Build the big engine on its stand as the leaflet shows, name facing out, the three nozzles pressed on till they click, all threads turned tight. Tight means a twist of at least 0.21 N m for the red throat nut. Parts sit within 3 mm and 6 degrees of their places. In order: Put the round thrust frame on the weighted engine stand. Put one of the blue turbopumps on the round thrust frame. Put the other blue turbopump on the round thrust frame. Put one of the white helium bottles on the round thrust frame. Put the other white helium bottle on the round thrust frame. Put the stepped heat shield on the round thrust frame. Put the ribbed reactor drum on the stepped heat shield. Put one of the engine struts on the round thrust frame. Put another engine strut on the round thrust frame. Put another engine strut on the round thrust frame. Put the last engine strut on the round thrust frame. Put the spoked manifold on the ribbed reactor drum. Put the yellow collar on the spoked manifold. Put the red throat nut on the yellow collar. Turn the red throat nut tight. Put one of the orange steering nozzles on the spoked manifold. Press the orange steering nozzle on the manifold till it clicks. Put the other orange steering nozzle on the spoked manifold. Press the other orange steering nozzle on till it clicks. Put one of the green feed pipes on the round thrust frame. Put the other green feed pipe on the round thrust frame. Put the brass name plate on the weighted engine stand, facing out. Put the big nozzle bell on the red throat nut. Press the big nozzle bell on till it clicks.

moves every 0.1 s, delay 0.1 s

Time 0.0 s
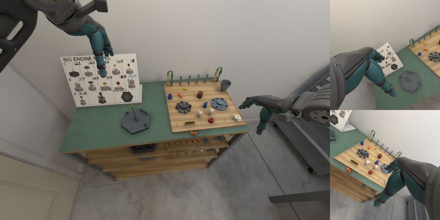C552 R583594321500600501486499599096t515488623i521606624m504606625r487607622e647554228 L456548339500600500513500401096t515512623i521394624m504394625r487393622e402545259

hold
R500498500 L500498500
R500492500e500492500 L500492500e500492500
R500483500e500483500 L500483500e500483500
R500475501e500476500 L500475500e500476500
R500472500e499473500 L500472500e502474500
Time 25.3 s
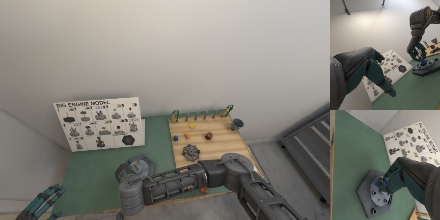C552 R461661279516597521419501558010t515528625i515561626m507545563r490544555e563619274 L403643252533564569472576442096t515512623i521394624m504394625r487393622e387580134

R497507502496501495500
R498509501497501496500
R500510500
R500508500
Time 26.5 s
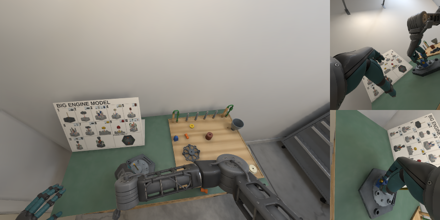C552 R460665279523596515420510559011t515528625i515562626m507545563r490544555e559619274 L403643252533564569472576442096t515512623i521394624m504394625r487393622e387580134

R500496500t500495500i500505500
R500490500t500485499i500517499m500498503r500498504
R501478501t500487500m500499503r500497506
R503467503500498500500t500492500m499498508r500498507
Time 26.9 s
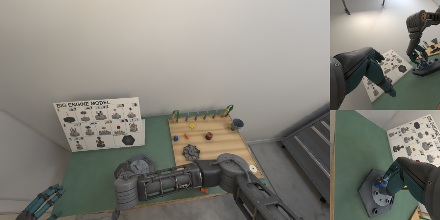C552 R460662279523596515420509559026t515517624i515574625m507544565r490542558e559619274 L403643252533564569472576442096t515512623i521394624m504394625r487393622e387580134

R509459509499496501500i500503500m499499507r500499506
R516459515498493502500m500500506
R526470523498489503500m500501503r500500503
R533483529497485503500m500501502
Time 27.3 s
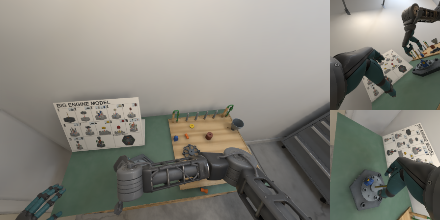C552 R465647283519597515415509553034t515513625i515580625m506543573r490540565e563614277 L403643252533564569472576442096t515512623i521394624m504394625r487393622e387580134

R539497534496483503500r500500501
R540505536496482504500
R540511536496482504500
R540513536496482503500
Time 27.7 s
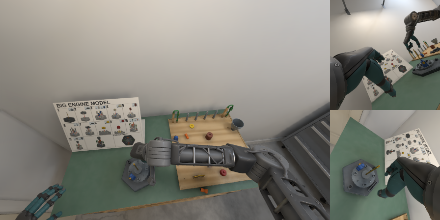C552 R480646297511598515405506531034t515513625i515580625m506544574r490540566e584610278 L403643252533564569472576442096t515512623i521394624m504394625r487393622e387579134

R540513537495482503500
R540513537495482503500
R540513537495482502500
R540513536495482502500
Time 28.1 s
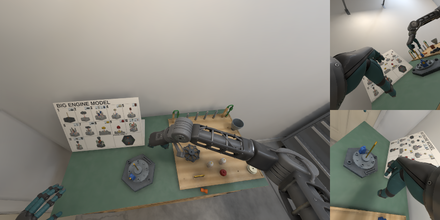C552 R495651312504599510400503506034t515513625i515580625m506544574r490540566e600607274 L403643252533564569472576442096t515512623i521394624m504394625r487393622e387579134

R540513537495482502500
R539514536495482501500
R534515532495483501500
R528515526496486501500
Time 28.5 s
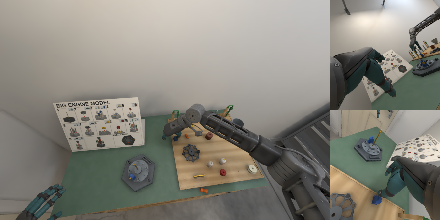C552 R511657326500600504402501482034t515513625i515580625m506544574r490540566e602606273 L403643252533564569472576442096t515512623i521394624m504394625r487393622e387580134

R519514517498491500500
R510512509499495499500
R503507503
hold
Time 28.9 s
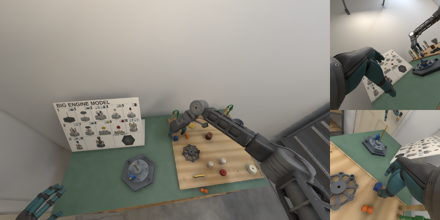C552 R518662332499600500404499471034t515513625i515580625m506544574r490540566e598606275 L403643252533564569472576442096t515512623i521394624m504394625r487393622e387580134

hold
R500500500
hold
R500504500t500505500i500495500
R500510500501500500500e500501500
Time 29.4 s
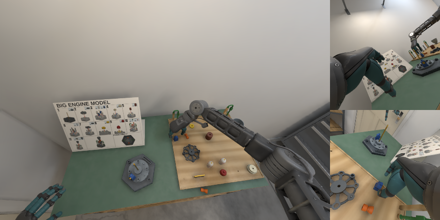C552 R518662332500600500404500471034t515513625i515580625m506544574r490540566e597607275 L403643252533564569472576442096t515512623i521394624m504394625r487393622e387580134

R500516500t500505500i500495500e498503499
R500517500t500504500i500495500e497504499
R500515500t500504500
R500511500t500504500i500496500
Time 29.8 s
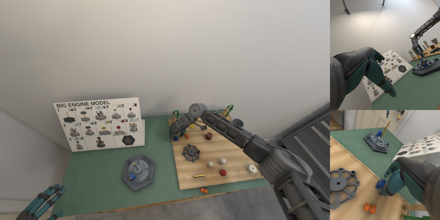C552 R518668332500600501404500471024t515519625i515573625m506544574r490540566e597608275 L403643252533565569472576442096t515512623i521394624m504394625r487393622e387580134

R499505500t500505500i500496500
R499502500t500505500i500496500
Rt500505500i500496500
Rt500505500i500496500
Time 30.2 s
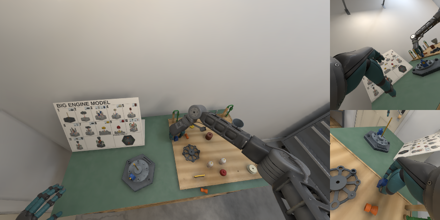C552 R518671332500600501404500471017t515524625i515569625m506544574r490540566e596609274 L403643252533564569472576442096t515512623i521394624m504394625r487393622e387580134

Rt500505500i500496500
Rt500505500i500496500
Rt500505500i500495500
R501499500t500505499i500495499r500500499
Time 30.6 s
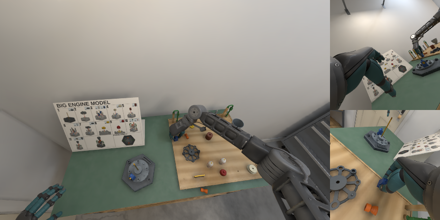C552 R518671332500600501404500471010t515529625i515566626m506544574r490540566e596609274 L403643252533564569472576442096t515512623i521394624m504394625r487393622e387580134

R501498500t500510497i501490497m500500497r500500497
R500497501t501514495i502486495
R499495500t501514495m500500497r500500497
R496490498500501501500t501516495i502486496m500500497r500500497
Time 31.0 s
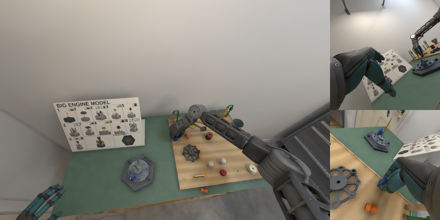C552 R518670332500600501404500471008t515530624i515563625m506544572r490540563e596609274 L403643252533564569472576442096t515512623i521394624m504394625r487393622e387580134

R493485494500504500500m500500497r500500497
R485484488500509500500m500500497r500500497
R478487481500513500500
R472491476500516501500m500500497r500501497
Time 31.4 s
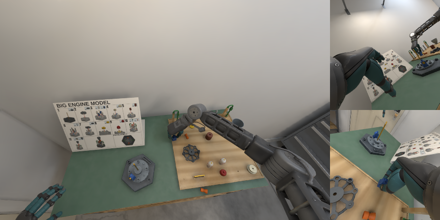C552 R514664329500600501402500479008t515530624i515563625m506544568r490541560e598608274 L403643252533564569472576442096t515512623i521394624m504394625r487393622e387580134

R469493474500518501500
R468495474499519500500m500500497r500501498e504500498
R467495474499519500500
R467494474500519500500m500501498r500501499
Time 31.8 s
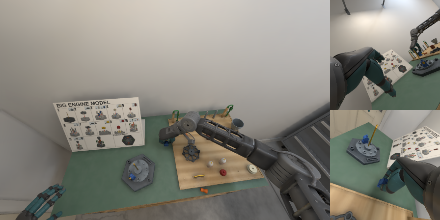C552 R502662319500600501400500503008t515530624i515563625m507544565r490542557e601608272 L403643252533565569472576442096t515512623i521394624m504394625r487393622e387580134

R467495474500519501500
R468496473499519501500
R468495474499519500500
R468495474500519500500
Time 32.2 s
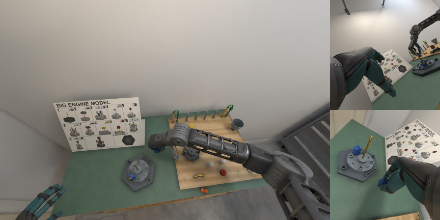C552 R489659308499600500404499529009t515530624i515563625m507545563r490543556e598610273 L403643252533565569472576442096t515512623i521394624m504394625r487393622e387580134

R468497474500519500500
R471500476500518500500
R475502480500515500500
R483504487500511500500
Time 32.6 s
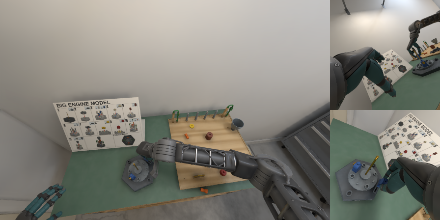C552 R476659298500600500414500552009t515530624i515563625m507545563r490543556e589616273 L403643252533565569472576442096t515512623i521394624m504394625r487393622e387580134

R490505492500506500500
R496504497
R499502499
hold
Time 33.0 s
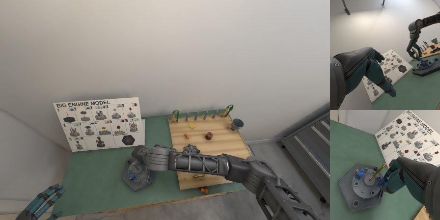C552 R473660295500600500419500558009t515530624i515563625m507545563r490543556e583620272 L403643252533565569472576442096t515512623i521394624m504394625r487393622e387580134

hold
hold
R500501500499501499500
R500503500499502497500
R499507500499501497500
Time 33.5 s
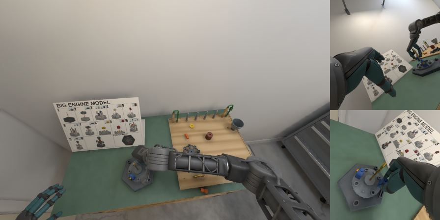C552 R473660295500600500419501559009t515530624i515563625m507545563r490543556e583620272 L403643252533564569472576442096t515512623i521394624m504394625r487393622e387580134

R499509500499501497500
R500510500
R500509500
R500508500
